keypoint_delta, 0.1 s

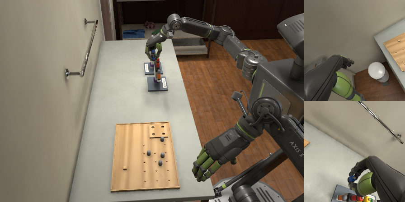R 1 696 1289, -1 100 0, -100 -1 9, 9, tips 14 33 124, 24 58 125, 7 55 125, -10 43 56, -22 42 50. L 173 613 490, 0 100 0, 96 0 28, 96, tips 15 12 123, 21 -106 124, 4 -106 125, -13 -107 122, -28 -104 102. Base. Camera 949, -1 61 79, 100 1 0

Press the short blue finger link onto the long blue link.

R508488552489499504506499500t504520493i497488495m500493497r500500500l500500500 L500500500 B500500500
